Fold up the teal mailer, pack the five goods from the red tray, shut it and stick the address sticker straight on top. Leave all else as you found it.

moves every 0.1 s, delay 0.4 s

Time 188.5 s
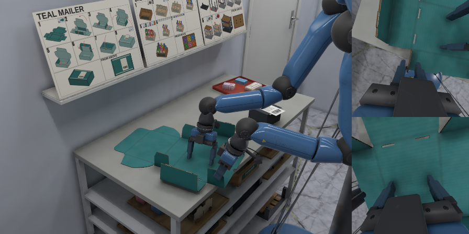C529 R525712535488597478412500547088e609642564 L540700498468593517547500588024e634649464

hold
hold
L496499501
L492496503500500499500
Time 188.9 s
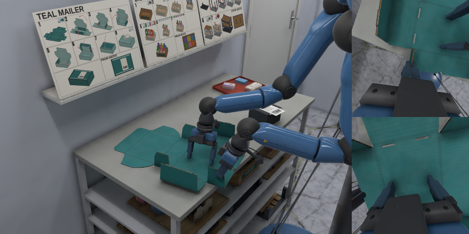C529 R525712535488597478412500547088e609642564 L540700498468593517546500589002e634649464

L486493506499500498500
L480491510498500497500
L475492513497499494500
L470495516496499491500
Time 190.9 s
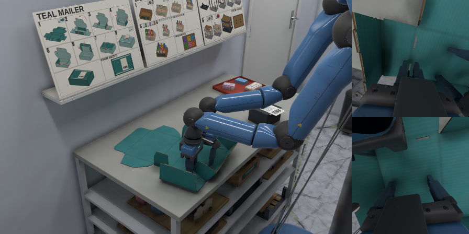C529 R525712536488597477412500547087e609642565 L515707511498600501547500588018e590647480

L461498520
L457498522
L457498522500500499500
L458498521
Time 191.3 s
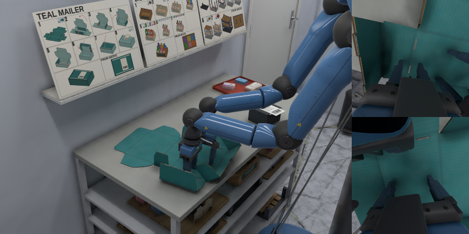C529 R525712536488597477412500547087e609642565 L512707513497600501547500588040e587646482

L465498518
L474499513500500500500
L486500506
L494500502
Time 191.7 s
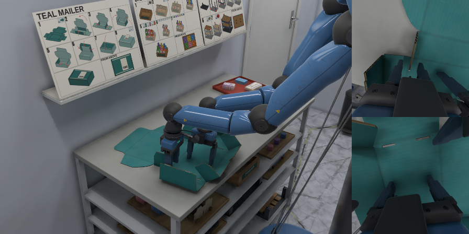C529 R525712536488597477412500547087e609642565 L494706522498600501547500588040e567635490

hold
hold
hold
hold
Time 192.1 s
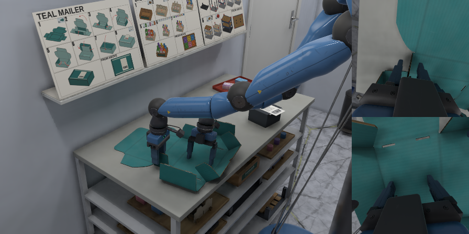C529 R525712536488597477412500547087e609642565 L483705528498600501547500588040e553620497

hold
L498503500
hold
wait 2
L496501502500501500484
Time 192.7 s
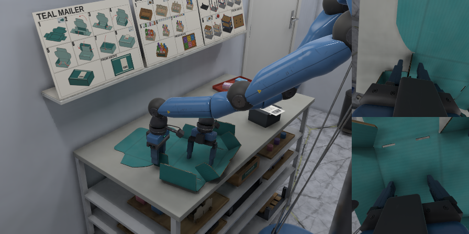C529 R525712536488597477412500547087e609642565 L483705528498600501547500588040e553620497

L494501503500502501460
L495500503500502501500
hold
hold
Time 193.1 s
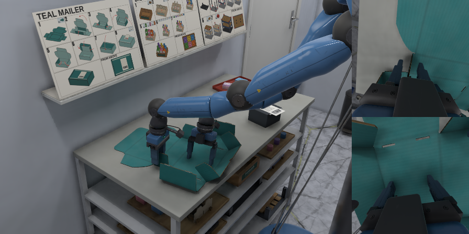C529 R525712536488597477412500547087e609642565 L483705528498600501547500588040e552619497

hold
hold
L499501499
L500500498499500499500
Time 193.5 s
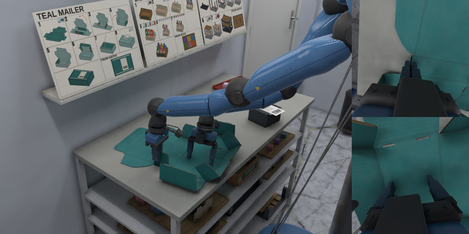C529 R525712536488597477412500547087e609642565 L482705529497600501549500587007e551618498

L503497497499500498500
L508494494500500499500
L512491492501500501500
L516491489501500503500
L521492487501500503500
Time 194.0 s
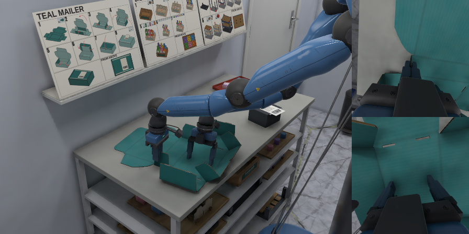C529 R525712536488597477412500547087e609642565 L482705529497600501549500587006e551618498

L525496486501500502500
L526501486502501502500
L526508486501501502500
L524514486500501501500
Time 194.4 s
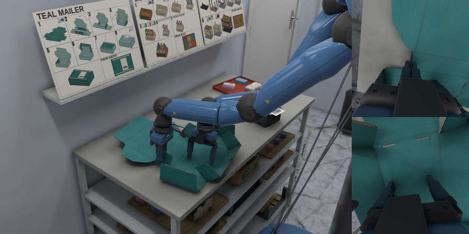C529 R525712535488597477411500546087e609642564 L486702526493600504548500587007e563631493

L521519488
L517522490
L512523492
R502510501 L508522495
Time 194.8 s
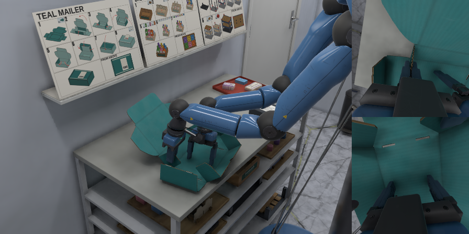C529 R525712535488597477411500546087e609642564 L497701520486599508548500588008e578642485

R503496500 L503518497
R504478499501502499460 L500514499499500498500
R503461503504502498460
R508456508508502496460
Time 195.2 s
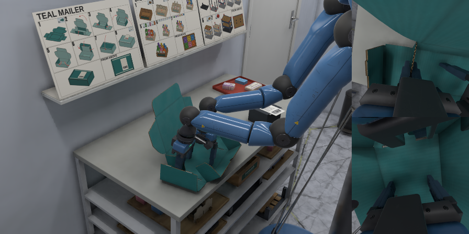C529 R525712535488596477411500546087e608642564 L504705516485598508549500587007e586646482

R513456514511501494460
R518462520513500492460
R526473524511500493460
R534484527508500495467
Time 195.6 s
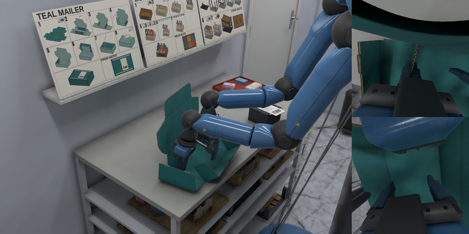C529 R527703536489597480412500548086e611643564 L505708516485599508549500587007e588646481

R539495529
R540501528
R534503523
R525503517
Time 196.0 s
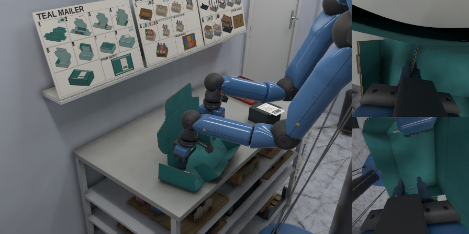C529 R536686544498600496413500549028e613644564 L505708516485599508549500587006e587646481

R514502509
hold
hold
hold
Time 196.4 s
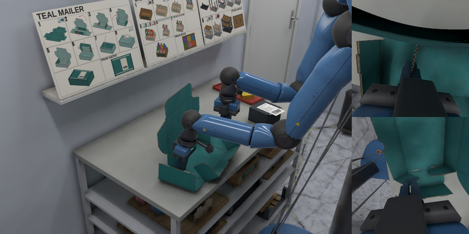C529 R553685555499600500413500549009e628649569 L505708516485599508549500587006e587646481

hold
hold
R498501501
R497501501
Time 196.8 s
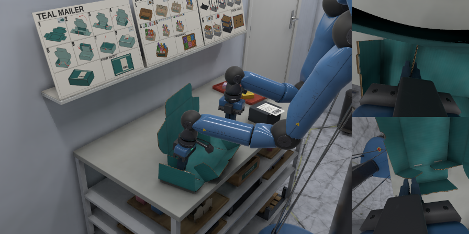C529 R556685558500600500413500549009e632650570 L505708516485599508549500587006e587646481

hold
hold
hold
R497507500
R495513499
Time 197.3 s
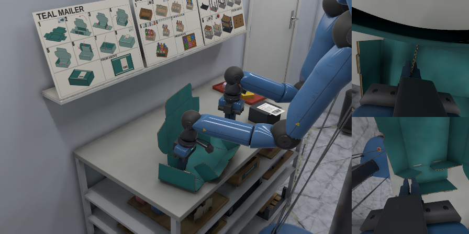C529 R556685558500600500413500549009e631650570 L505708516485599508549500587006e587646481

R496514499
R497512500
R493508503
R488506506
R485508509
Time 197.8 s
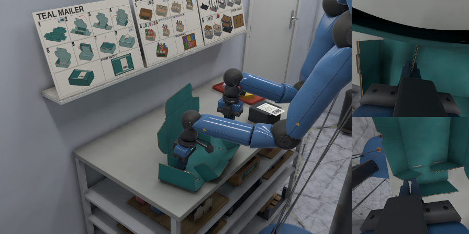C529 R555688558500600500413500549009e631650570 L505708516485599508549500587006e587646481

R483510510
R483511510
R483512510500500500506
R484513509
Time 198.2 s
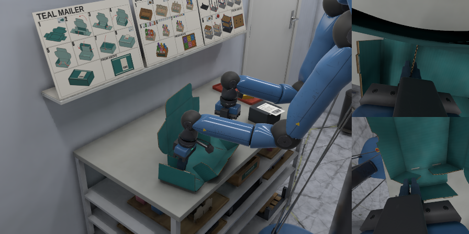C529 R552691559500600500413500549009e629649570 L505708516485599508549500587006e587646481

R486513508
R488512507
R491511505
R495512502
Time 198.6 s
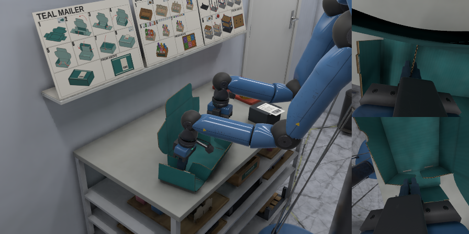C529 R545694563500600500413500549008e623648570 L505708516485599508549500587006e587646481

R497514501
R497514501
R498514501
hold
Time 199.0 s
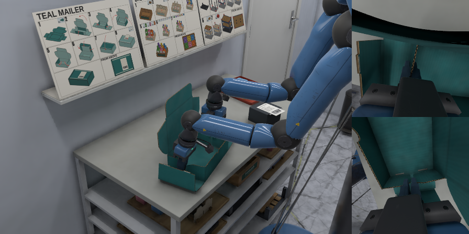C529 R540698566500600500413500549009e619646571 L505708516485599508549500587006e587646481

hold
hold
hold
L497502501500500500500
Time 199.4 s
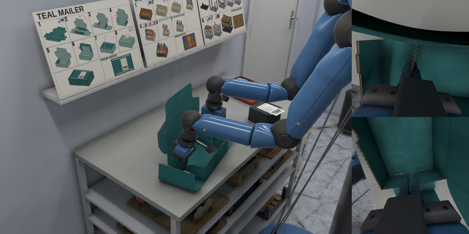C529 R540698566500600500413500549010e618646571 L505708516485599508549500587006e587646481

R498513501500500500500
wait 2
L497502501500500500515
L497502501500500500509
hold
R498514501
L498498500500500499500
L497489501499500498500
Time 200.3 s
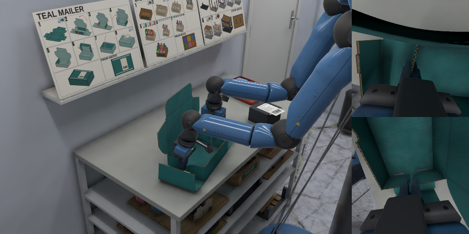C529 R540698566500600500413500549010e618646571 L505708516485599508549500587006e587646481

L496478501500500498540
L499467500502500497540
L501461494504500495540
L499462486508500492540
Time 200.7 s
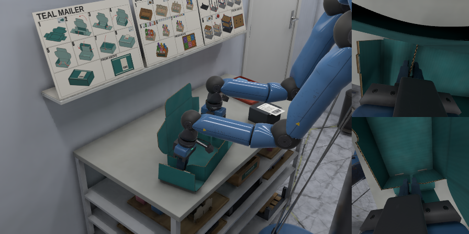C529 R539698566500600501413500549010e618646571 L505708516486599508549500587015e587646481

L495470479512501488540
L490481473516501484540
L486493470519502481540
L484505470521502481540
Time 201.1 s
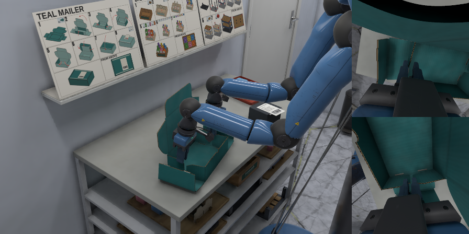C529 R539698566500600501413500549011e618646571 L506693514490599511549495587015e585645481

L484512474519502484500
L486513480516502487500
L489510486511501491500
L494506494505500495500
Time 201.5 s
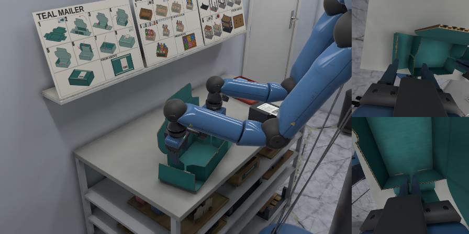C529 R539698566500600501413500549010e618646571 L503684503512593534546464581068e574641474

hold
hold
hold
hold
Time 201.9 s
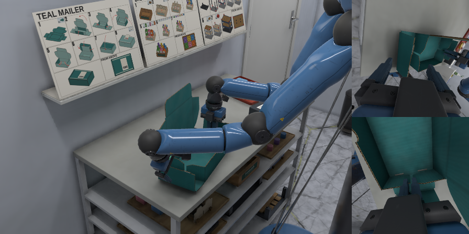C529 R539698566500600501413500549010e618646571 L498688493530577555538437567094e558631466

L497503501
L496503502
hold
hold
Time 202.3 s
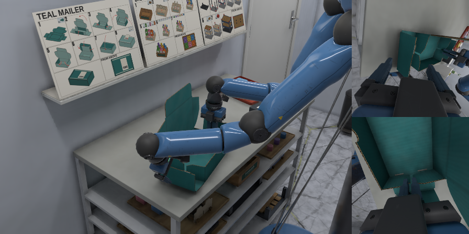C529 R539698566500600501413500549010e618646571 L498688493531576556537436567094e558630466

L497502501
hold
L498505503
L502512507
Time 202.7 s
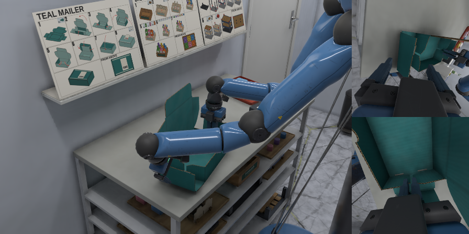C529 R539698566500600501413500549010e618646571 L498688493531577556537436567094e557630466

L505519511
L507523513
L507524514500499500500
L507525515
L506523513
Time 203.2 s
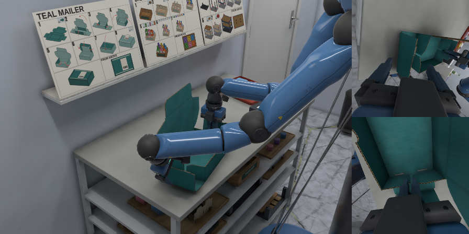C529 R539698566500600501413500549010e618646571 L499691495531577556537436567094e558630466

L502515508
L501507506
L502500508
L502495510
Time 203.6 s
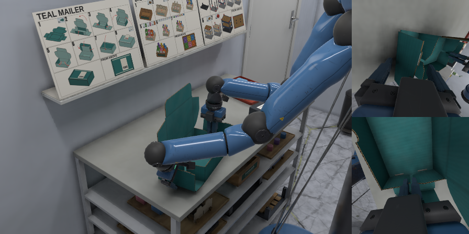C529 R539698566500600501413499549010e618646571 L504701501531576557536436567094e561633469

L501491508
L501488508
L502487508501500499500
L501487509502500498500
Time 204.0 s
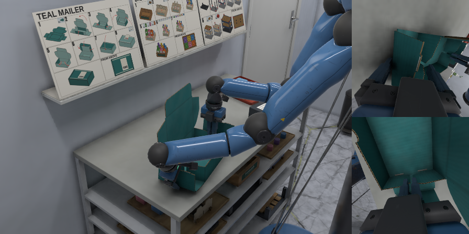C529 R539698566500600501413500549010e618646571 L506703504531577556537436567094e563634470

L502488510503500498500
L503489511503499499500
L503491511504498499500
L504494513506498499500
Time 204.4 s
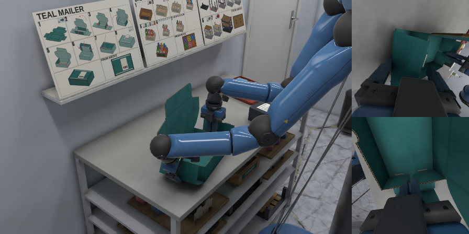C529 R539698566500600500413500549010e618646571 L507697506531576557536436567094e566637471

L506499518507497499500
L507502519507497499500
hold
L499502504
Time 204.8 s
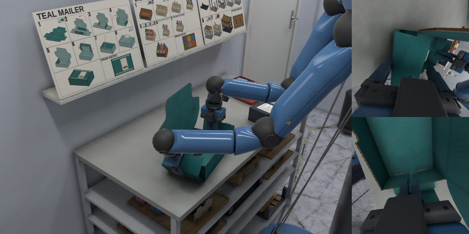C529 R539698566500600501413500549010e618646571 L509692511530573561535432564094e569639472

L498502502500500500460
hold
hold
hold
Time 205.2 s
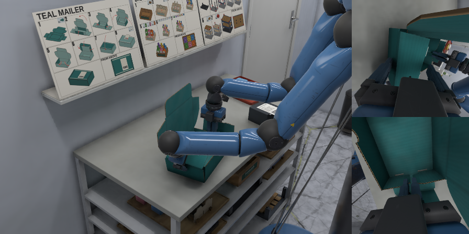C529 R539698566500600501413499549010e618646571 L512691516529568567533427560094e573641472

hold
hold
L497502502500499500494
L496504502497498504500
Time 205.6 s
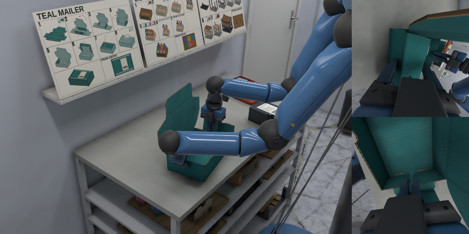C529 R539698566500600501413499549010e618646571 L512691516528569567533427560064e574641472

L495506504492496509497
L494507504490494512500
L495507504490494514500
L496507504490495514500
